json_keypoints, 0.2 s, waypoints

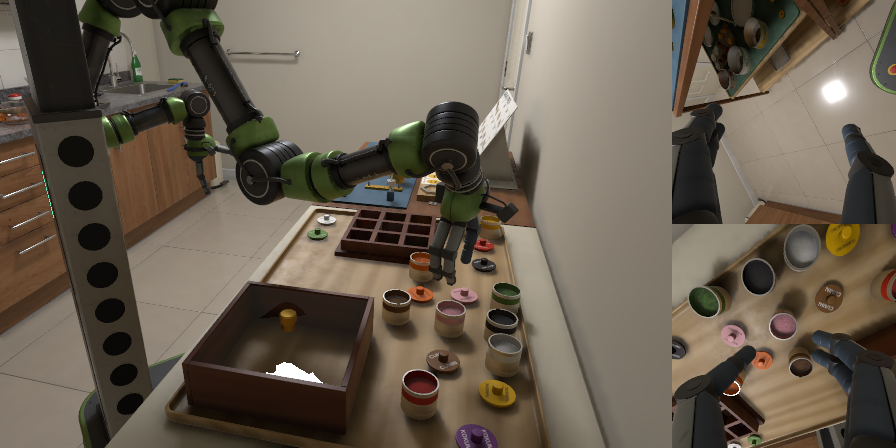R 342 -707 137, 0 0 -100, -96 -29 0, 62, tips 0 -40 145, 12 39 147, -12 39 147. L 307 218 57, 57 0 -82, -82 0 -57, 126, tips 0 75 145, 12 -74 147, -12 -74 147. Base. Camera -215 -1165 510, 52 76 -40, 82 -57 1
{"right": {"points": [342.5, -706.9, 257.4, 381.5, -695.0, 137.4, 303.4, -718.7, 137.4], "thumb": [0.0, -40.0, 145.1], "index": [11.5, 38.8, 146.6], "middle": [-11.5, 38.8, 146.6]}, "left": {"points": [239.5, 218.0, 155.9, 247.2, 218.2, 15.6, 367.6, 217.8, 98.3], "thumb": [0.0, 75.2, 145.4], "index": [11.5, -74.1, 146.5], "middle": [-11.5, -74.1, 146.5]}, "base": [0.0, 0.0, 0.000]}

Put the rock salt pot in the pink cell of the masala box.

{"right": {"points": [342.9, -706.8, 249.8, 382.1, -694.9, 129.8, 303.8, -718.6, 129.8], "thumb": [0.0, -40.2, 145.1], "index": [11.5, 39.1, 146.6], "middle": [-11.5, 39.1, 146.6]}, "left": {"points": [239.5, 218.1, 155.7, 247.2, 218.2, 15.5, 367.7, 217.8, 98.2]}, "base": [0.0, -0.1, 0.000]}
